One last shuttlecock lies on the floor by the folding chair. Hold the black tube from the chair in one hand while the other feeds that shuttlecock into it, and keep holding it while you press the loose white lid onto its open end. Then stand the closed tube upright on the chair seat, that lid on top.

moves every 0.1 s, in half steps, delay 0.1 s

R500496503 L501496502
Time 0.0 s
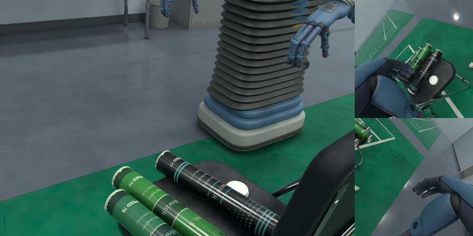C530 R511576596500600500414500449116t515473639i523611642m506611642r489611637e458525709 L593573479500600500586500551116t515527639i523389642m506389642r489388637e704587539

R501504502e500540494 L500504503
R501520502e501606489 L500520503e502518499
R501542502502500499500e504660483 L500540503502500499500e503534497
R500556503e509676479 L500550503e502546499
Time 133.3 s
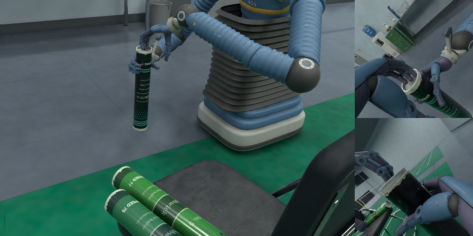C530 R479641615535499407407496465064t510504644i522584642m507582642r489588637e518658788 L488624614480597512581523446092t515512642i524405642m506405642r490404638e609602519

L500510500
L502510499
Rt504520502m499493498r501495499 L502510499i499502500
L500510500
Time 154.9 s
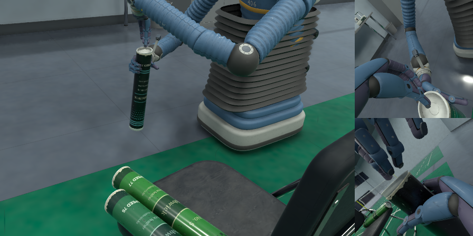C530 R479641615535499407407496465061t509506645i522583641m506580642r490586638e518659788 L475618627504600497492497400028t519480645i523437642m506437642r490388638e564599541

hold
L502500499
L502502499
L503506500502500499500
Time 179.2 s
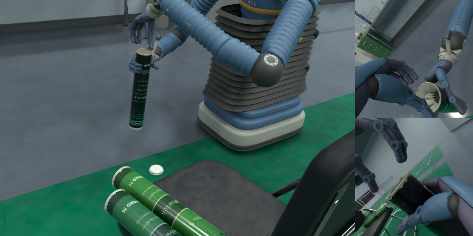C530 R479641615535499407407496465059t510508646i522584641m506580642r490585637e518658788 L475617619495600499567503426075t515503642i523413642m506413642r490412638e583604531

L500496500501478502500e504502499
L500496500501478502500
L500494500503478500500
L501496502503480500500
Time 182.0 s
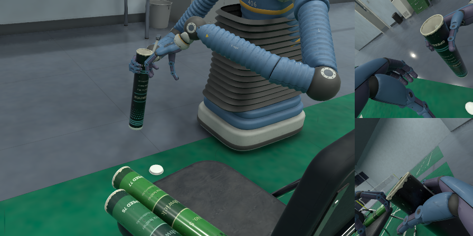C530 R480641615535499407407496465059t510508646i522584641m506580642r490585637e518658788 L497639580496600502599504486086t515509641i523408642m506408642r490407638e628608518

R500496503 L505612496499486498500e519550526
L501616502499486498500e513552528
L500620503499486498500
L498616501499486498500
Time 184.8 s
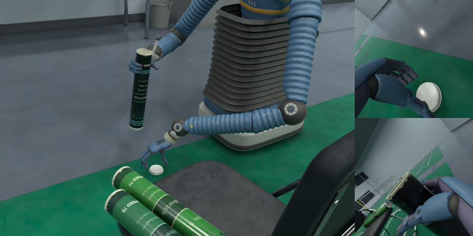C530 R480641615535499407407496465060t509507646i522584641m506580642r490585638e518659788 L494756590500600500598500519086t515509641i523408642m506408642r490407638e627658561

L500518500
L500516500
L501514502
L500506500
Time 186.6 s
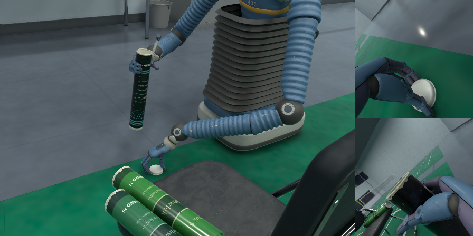C530 R479641615535499406407496465060t509507646i522584641m506580642r490585638e518658788 L494762590500600500598500519064t515498643i523419642m506418642r490422638e626660564

Lt500487502i500510499m500505499r500501500
Lr500502500
hold
hold
hold
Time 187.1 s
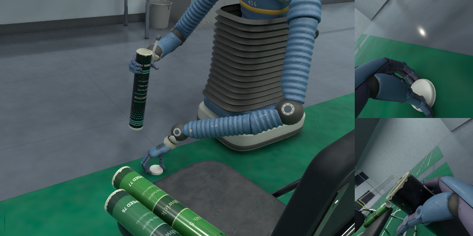C530 R479641615535499406407496465060t509507646i522584641m506580642r490585638e518658788 L494762590500600500598500519061t514496643i524420642m506419642r490425638e626660563

hold
hold
hold
Lt502487503i498509499m500505500
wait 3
L500496500
L500492500
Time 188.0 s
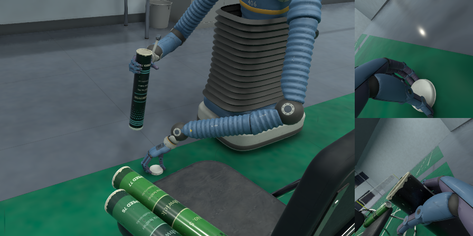C530 R479641615535499407407496465060t509507646i522584641m506580642r490585638e518658788 L494762590500600500598500519061t515496644i523420642m506420642r490425638e626660563

L500482500
L500472500
L498458501
L500448500t500488501
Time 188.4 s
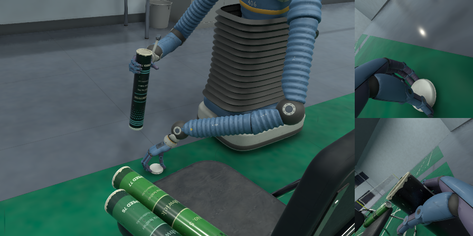C530 R479641615535499407407496465060t509507646i522584641m506580642r490585638e518658788 L494759590500600500598500519061t516495644i523420642m506419642r490425638e626659562

L500442500
L500444500e502484477
L500456500
L500470500
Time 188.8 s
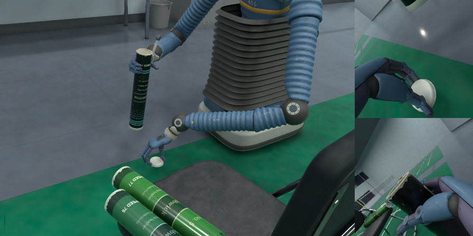C530 R479641615535499406407496465060t509507646i522584641m506580642r490585638e518658788 L493748590500600500598500519061t515496643i523420642m506420642r490425638e628656558

L501486502
hold
hold
hold
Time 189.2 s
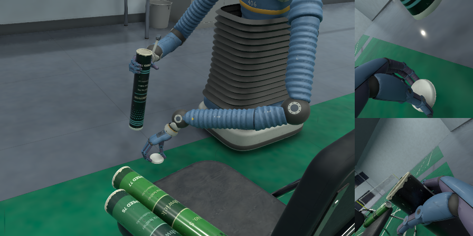C530 R480641615535499407407496465060t509507646i522584641m506580642r490585638e518659788 L493744590500600500598500519061t515496643i523420642m506420642r490425638e629655557

L505480493
L511460485
L518432472
L526410462e527458448
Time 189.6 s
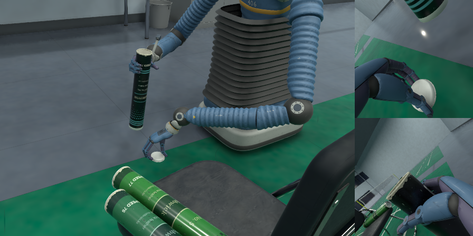C530 R480641615535499407407496465060t509507646i522584641m506580642r490585638e518659788 L495739588500600500598500519061t515495643i523420642m506420642r490425638e630654554

L529394454e532446439
L531390453t500489502i500508499m500503500e532444439
L532390451e533444443
L531390447t500490502m500503499e533440446
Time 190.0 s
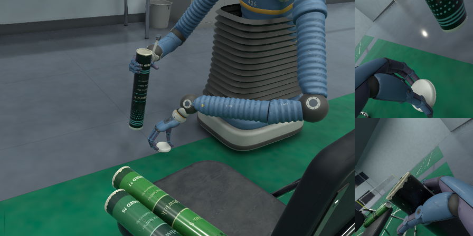C530 R480641615535499406407496465060t509507646i522584641m506580642r490585638e518658788 L501717579499600499598501519060t515495644i523420642m505419643r490425638e638643542

L528388444m500504499e531436447
L530392443502498499500i499507499e531434450
L532396439t501489502i499508499e532434451
L530394437e533432456
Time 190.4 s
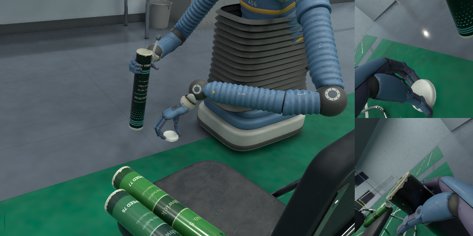C530 R480641615535499406407496465060t509507646i522584641m506580642r490585638e518658788 L508694566499600500598501520060t514495644i524420642m505420643r490425638e646630531

L529394438499498498500t501488502e533430459
L529392438
L530394440502498499500
L532396439
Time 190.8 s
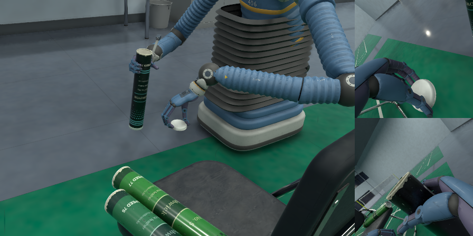C530 R480641615535499406407496465060t509507646i522584641m506580642r490585638e518658788 L515672553500600499598500521060t514495644i524420642m505420643r490425638e654614522

L531400434
L531410429500498500500
L532432415
L533454400e544436486
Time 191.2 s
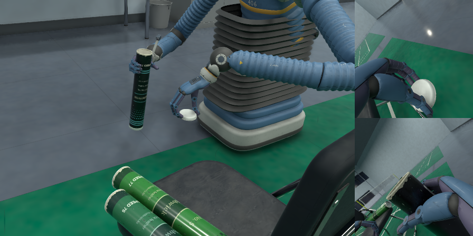C530 R480641615535499406407496465060t509507646i522584641m506580642r490585638e518658788 L522653538500600500598500522060t514495644i524420642m505420643r490425638e664599516

L535468391
L536472385
L534476383
L534476383
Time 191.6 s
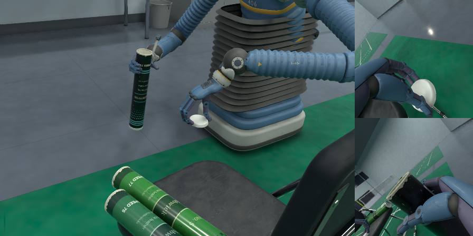C530 R480641615535499406407496465060t509507646i522584641m506580642r490585638e518658788 L529647514500600500598500522060t514495644i524420642m505420643r490425638e674585514

L536476385
L536478385
L536484385
Rt502517501m500496500r501496500 L534492386t502489502
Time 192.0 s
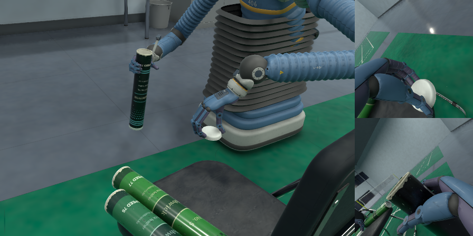C530 R480641615535499406407496465060t509507646i522584641m506580642r490585638e518658788 L537643489500600501598500522060t514495644i524420642m505420643r490425638e680578514

L534506386e496498498
L536520388e486506496
L535528391
L532534396
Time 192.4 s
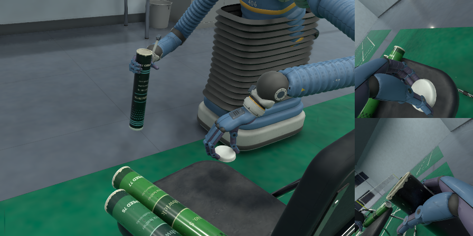C530 R480641615535499406407496465060t509507645i522584641m507580643r491585638e518658788 L545646464500600501598500522060t516495644i524420642m505420643r490425638e680577514

L526534414497500500500
L521534435
L516532460
L510530481
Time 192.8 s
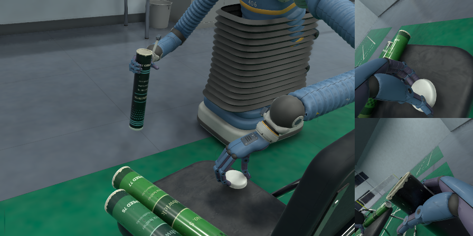C530 R480641615535499406407496465060t509507645i522584641m507580643r491585638e518658788 L550654447500600500598500522060t516495644i524420642m505420643r490425638e676582514

L506522492
L503514497
L500508500
L500504503
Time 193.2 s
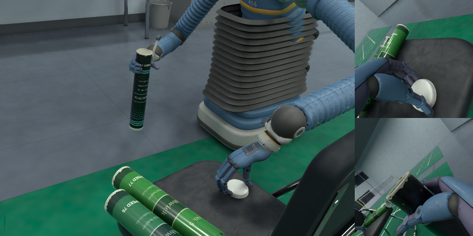C530 R480641615535499406407496465060t509507645i522584641m507580643r491585638e518658788 L551660445500600500598500522060t516495644i524420642m505420643r490425638e675584514

hold
hold
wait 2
L500496500t500492501i499506499m500503500
L497496500t500497501i500502500m500501500
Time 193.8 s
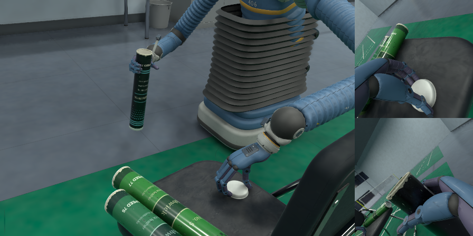C530 R480641615535499406407496465060t509507645i522584641m507580643r491585638e518658788 L551660445500600500598500522060t516495644i524420642m505420642r490425638e675585514

Rt503517501 Lt500501500i500499500m500499500
Lr500499500
Li500499500m500499500r500498500
Lt500501500i500499500m500499500
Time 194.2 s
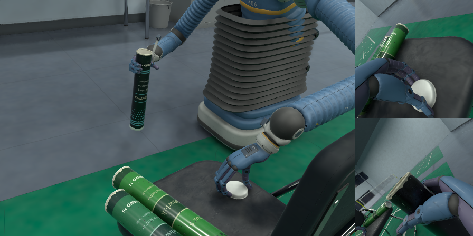C530 R480641615535499406407496465061t510506645i522584641m507580643r491585638e518658788 L551660445500600500598500522064t515497643i524419643m505419643r490425638e674585514

Lt500503500i500497500m500497500r500496500
Lt500507499i500494500m500494500r500492500
L501494502t500510498i499491500m500491500r500486500
L500492503t500510500i499490499m501490499r500485500
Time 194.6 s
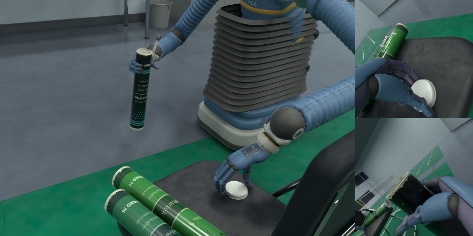C530 R480641615535499406407496465062t510505645i522584641m507580643r491585638e518658788 L551660445500600500598500522070t515501643i524415643m505415643r490419638e675585514

Lt500508500
Lt500504500
L501496502t500504498i500499500m500499500
hold
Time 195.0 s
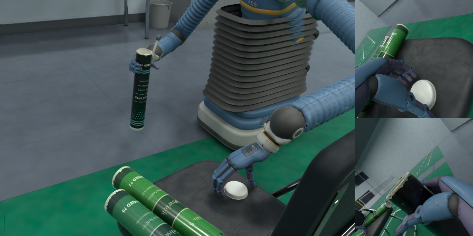C530 R480641615535499406407496465062t510505645i522584641m507580643r491585638e518658788 L551660445500600500598500522091t515511643i523405642m506405642r490405638e675585514

L501492502497500500500
L500484503492502499500
L501476504486502499500t500500498
L502466506477502498500t500499500
